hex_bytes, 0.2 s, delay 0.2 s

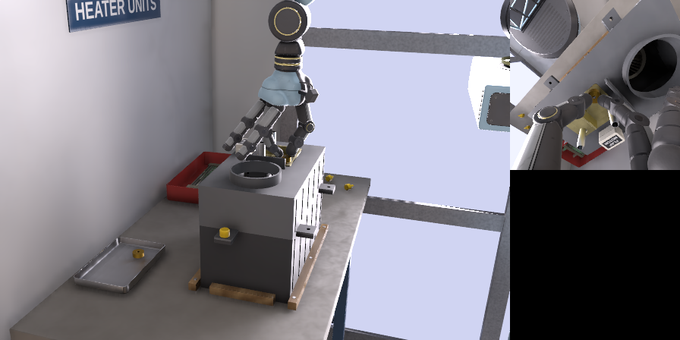R 73 374 1138, 0 100 0, -89 0 -46, 8, tips 0 -17 176, 30 123 159, 0 15 178, -30 125 157. Base. Camera 651, 1 35 94, 100 -2 0

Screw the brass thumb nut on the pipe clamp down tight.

7FE8047E97FF7FD27DF22800800800800800800800800800800800800800800800
